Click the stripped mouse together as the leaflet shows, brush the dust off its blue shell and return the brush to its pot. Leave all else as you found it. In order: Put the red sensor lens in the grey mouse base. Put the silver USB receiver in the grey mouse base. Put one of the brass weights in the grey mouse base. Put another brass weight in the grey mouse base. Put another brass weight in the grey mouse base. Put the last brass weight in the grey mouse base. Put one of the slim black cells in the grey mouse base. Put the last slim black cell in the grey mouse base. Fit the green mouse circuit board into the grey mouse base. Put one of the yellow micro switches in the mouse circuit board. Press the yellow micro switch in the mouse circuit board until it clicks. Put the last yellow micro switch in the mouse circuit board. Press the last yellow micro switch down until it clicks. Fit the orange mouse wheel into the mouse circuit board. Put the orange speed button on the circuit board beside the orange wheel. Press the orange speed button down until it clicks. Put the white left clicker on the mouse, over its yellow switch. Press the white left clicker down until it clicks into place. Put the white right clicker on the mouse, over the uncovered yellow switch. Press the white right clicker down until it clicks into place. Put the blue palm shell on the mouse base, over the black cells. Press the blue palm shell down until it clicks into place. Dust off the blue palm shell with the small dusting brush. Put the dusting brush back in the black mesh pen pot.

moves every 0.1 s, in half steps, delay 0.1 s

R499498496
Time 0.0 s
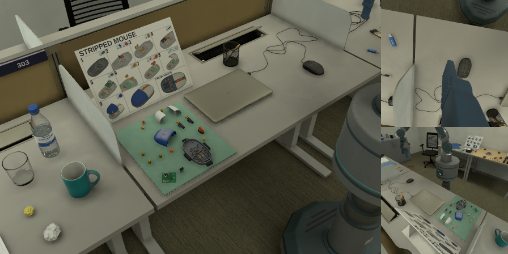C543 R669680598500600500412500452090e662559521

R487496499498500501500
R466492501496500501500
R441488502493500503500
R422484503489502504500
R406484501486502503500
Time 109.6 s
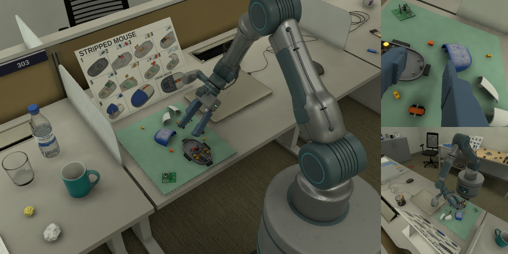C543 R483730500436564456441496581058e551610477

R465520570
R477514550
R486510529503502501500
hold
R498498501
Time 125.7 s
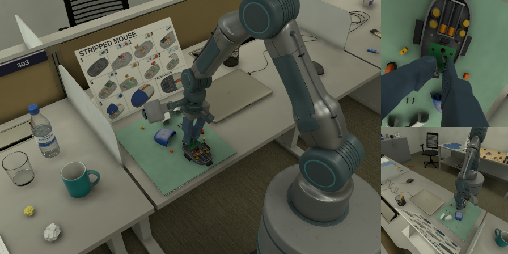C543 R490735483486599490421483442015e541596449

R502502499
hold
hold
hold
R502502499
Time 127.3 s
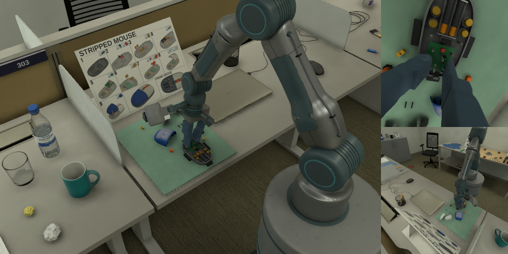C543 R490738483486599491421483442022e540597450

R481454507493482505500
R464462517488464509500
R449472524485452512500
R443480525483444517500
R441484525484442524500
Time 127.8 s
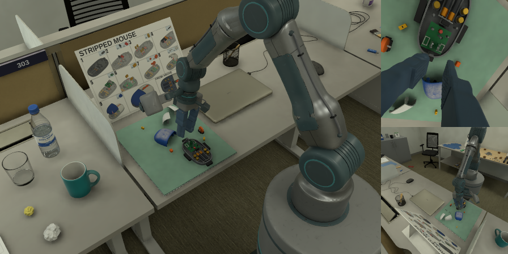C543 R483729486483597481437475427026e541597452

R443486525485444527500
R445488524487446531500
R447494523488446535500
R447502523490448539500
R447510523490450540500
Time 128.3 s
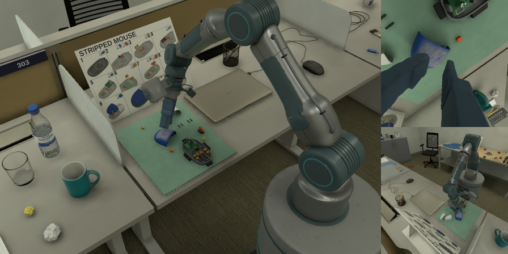C543 R467726493476588458489455411026e534610464

R449514523492452544500
R451518522494454545500
R452518521495456547500
R454518518497458546500
R460518518498464544500
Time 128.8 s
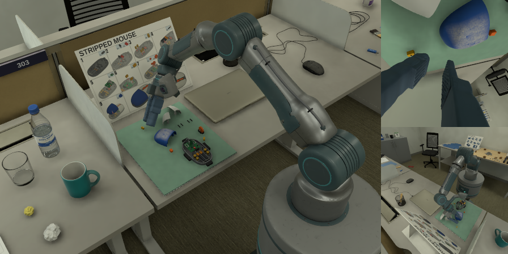C543 R452731500466571439551459424026e526634479

R465514516498470539500
R475510512499478530500
R483506507500486522500
R492500501501494513500
hold
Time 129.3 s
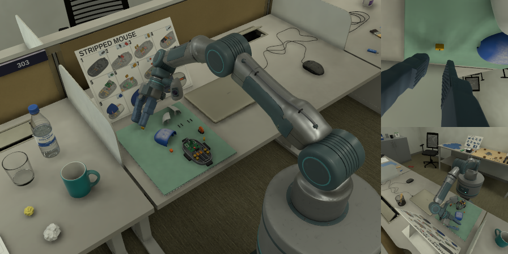C543 R445734504462561431575476438026e523647484

hold
R502498499
R502500499500500500491
R502512499
R501524497
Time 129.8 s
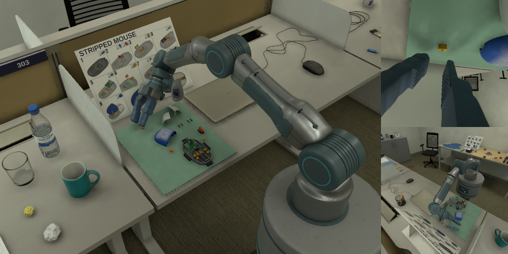C543 R445734504461561430576478438026e523648484

R503524497
R501514497
R500502500
R498498501
R500498500
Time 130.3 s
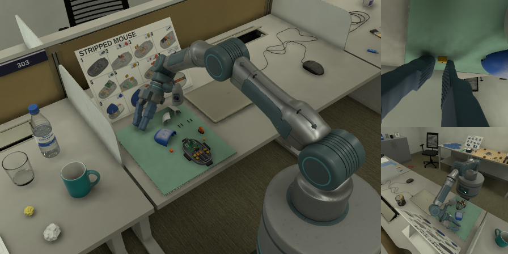C543 R445739504461561430576478439017e522651485

R502500499
R502500499500502500493
hold
hold
hold
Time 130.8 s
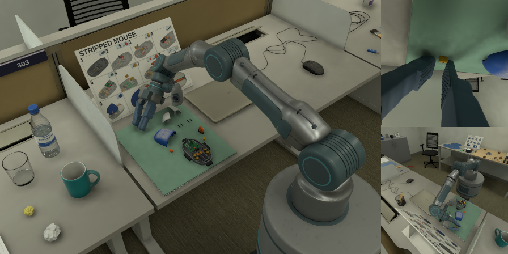C543 R444739504461561431575478438012e522651485

hold
hold
R502492499
R503486497
R513480490502502499500
R528474483504504499500
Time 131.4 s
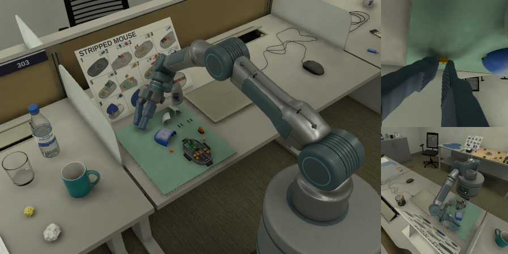C543 R445738504461561431575477438012e522651485

R545464473503508497500
R558458466505510496500
R569456457506512493500
R578458452507512491500
R585470449506514489500
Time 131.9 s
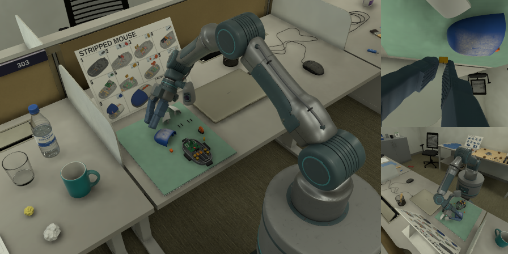C543 R458729495457565437568478430012e530628479

R587484448508512488500
R589500447509510486500
R587510448509510486500
R575524455507508486500
R556534467504504490500
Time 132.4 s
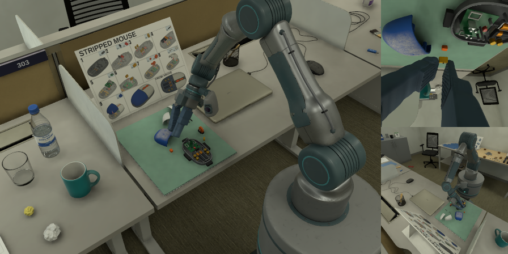C543 R480728482457574448556477421012e542607467

R531538481502502493500
R512534493
R504520499
hold
hold
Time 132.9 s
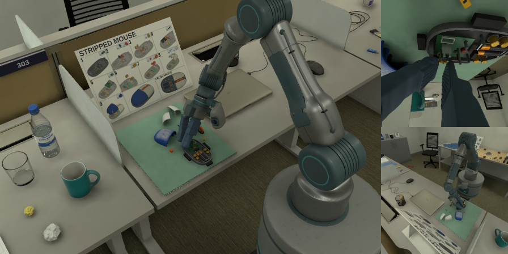C543 R486736478459576450554476419012e543607468

hold
R499498498
hold
R499498498
R499498498
R499498498
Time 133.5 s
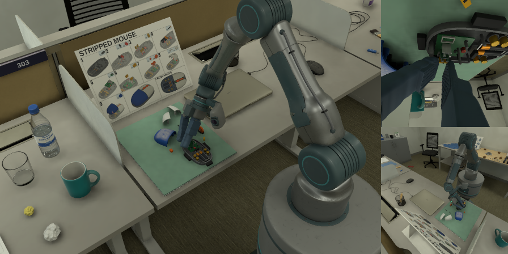C543 R485736478460576450554476419012e542607468

hold
hold
R502500499500502500500
R503502501499504498500
R503504501
R500504500
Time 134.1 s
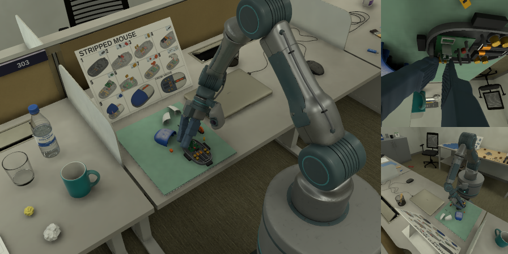C543 R485737478459577450552475419012e542607468

hold
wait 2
R501498497500500500504
hold
hold
R502498499
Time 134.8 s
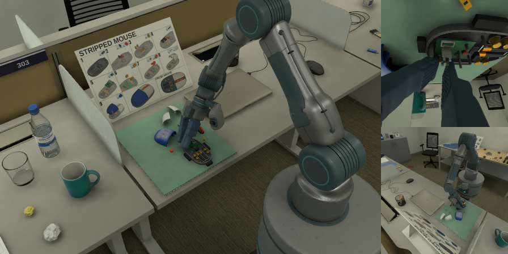C543 R485737478459577450552475419013e542608468

R502496499
R504492499
R503482497501500497500
R501466497502498495500
R502462499509492484500
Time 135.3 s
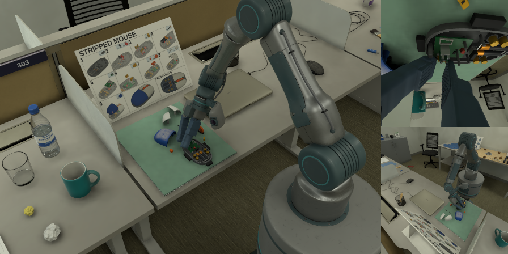C543 R486736478460577450552474419016e543607467

R505472502519486467500
R506484504534484456500
R506492509549484457500
R504498511555484465500
R501506513556486478500
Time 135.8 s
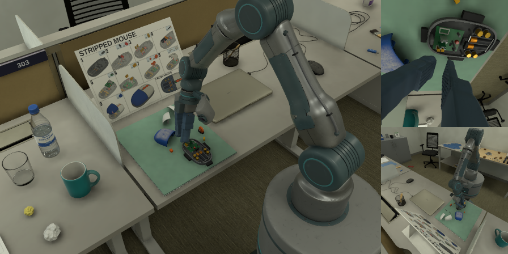C543 R487730479489594467554477419016e540600455

R497512510545490489500
R497514503527494498500
R501516502511496500500
R504520500504498500500
R502520499
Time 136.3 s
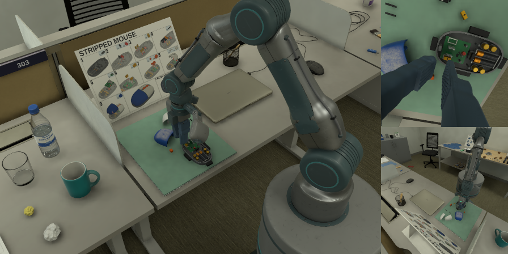C543 R486734481501600497559497419016e536597445

R504518499
R502514499
R502510499
R502512499
R502514499
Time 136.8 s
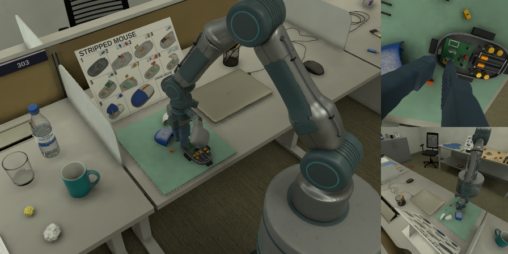C543 R486738481501600498559498419016e534599446

R502514499
R502516499
hold
hold
R502504499
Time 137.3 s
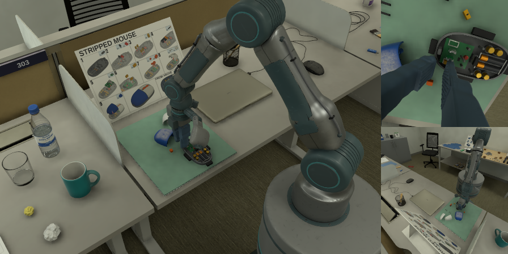C543 R486738481501600498559498419016e533599447

R502492499
R502480499
R504470499
R506470500500496500500
R511476506500490500500
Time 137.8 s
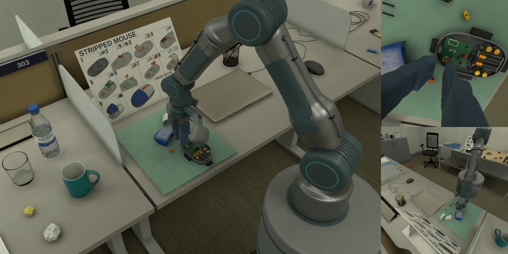C543 R486734481501600498559498419016e536597445

R525484525501472502500
R540492542501454502500
R550508549501446502500
R548524545503448501500
R539532534502458499500
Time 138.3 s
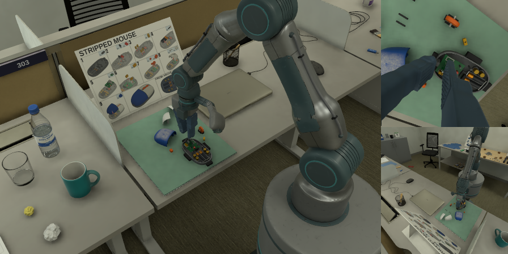C543 R493732489500600499580499440016e541596448

R527530524502472499500
R513516512502486499500
hold
hold
hold
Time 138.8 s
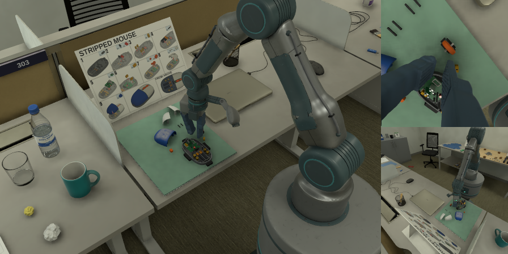C543 R499739494500600499591500460016e541598453

hold
hold
R502498499
R503498501
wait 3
R502510499
